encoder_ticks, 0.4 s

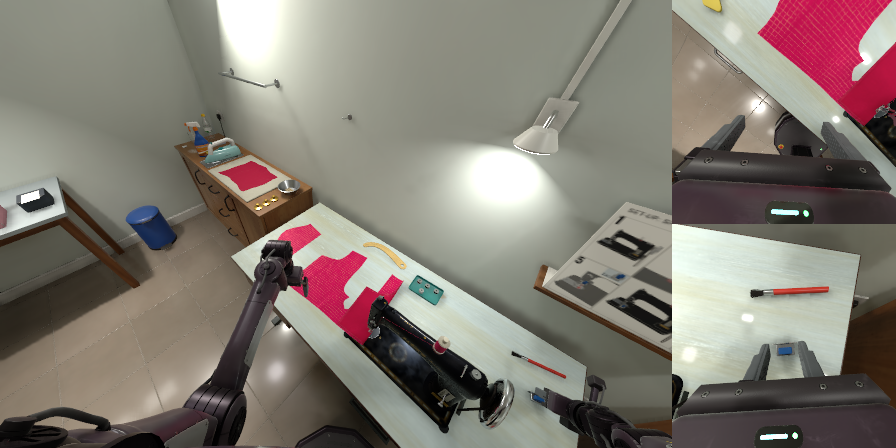R joints 31 71 -107 62 11 -2 115, 340 -612 825, 46 -17 -87, -34 -94 0, 40. L joints 14 0 -2 82 4 -96 -2, 524 211 965, 0 0 -100, 0 -100 0, 110. Torso joints 945. Base. Camera 138 5 1661, 73 8 -68, 11 -99 0
2403,2851,835,2757,2177,2026,3354,40,2204,2046,2021,2982,2097,959,2026,110,945,0,0,2048

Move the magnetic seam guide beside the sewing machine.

2399,2843,836,2749,2177,2024,3356,40,2204,2046,2020,2981,2097,959,2027,110,945,0,0,2048
